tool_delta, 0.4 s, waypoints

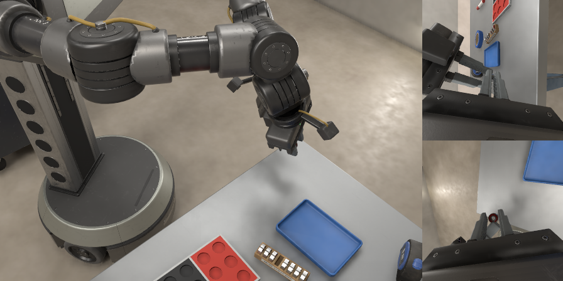R 176 609 548, 29 93 24, -42 35 -84, 25. L 156 614 565, 20 43 -88, -9 90 42, 6. Camera 1554, 0 74 67, 100 0 0

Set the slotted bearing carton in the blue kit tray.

R508507502498501500509 L505500489500500500494
